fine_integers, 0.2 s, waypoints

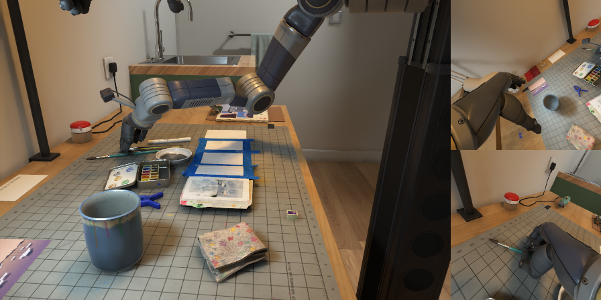R 597 -173 21, 39 4 -92, 38 -92 12, 5, tips 17 33 106, 18 62 108, 6 44 74, -10 40 66, -22 39 60. L 391 233 374, 0 0 -100, -100 0 0, 96, tips 15 12 123, 21 -106 124, 4 -106 125, -13 -107 122, -28 -104 102. Camera 237 649 350, 8 -93 -36, -100 -9 0
59721,-17318,2146,29680,6313,6160,460,1746,3299,10589,1790,6154,10775,607,4364,7417,-989,3976,6567,-2156,3910,5968,39098,23283,37369,22185,-22191,-15,9600,1508,1199,12309,2108,-10565,12424,401,-10618,12530,-1251,-10691,12153,-2810,-10438,10221

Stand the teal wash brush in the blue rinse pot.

59854,-17331,2178,29688,6324,6185,445,1749,3291,10590,1764,6174,10781,599,4363,7426,-995,3952,6595,-2145,3954,5929,39077,23249,37386,22195,-22196,-8,9600,1508,1199,12309,2108,-10564,12424,401,-10618,12530,-1251,-10691,12154,-2810,-10438,10221
